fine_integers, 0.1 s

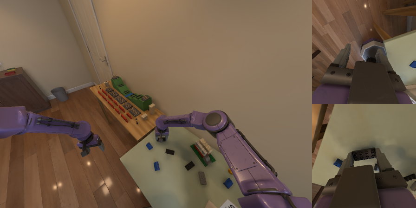R 564 -99 37, 1 -1 -100, -7 -100 1, 63. L 475 325 141, 0 0 -100, 9 -100 0, 73. Base. Camera 135 -8 770, 75 -8 -65, -11 -99 0
56395,-9928,3698,31339,-1146,152,6310,47460,32502,14098,31377,1473,10,7348,0,0,0

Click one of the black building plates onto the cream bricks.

54630,-16823,7144,31370,368,84,5292,47448,32440,14124,31390,1475,23,7348,0,0,2
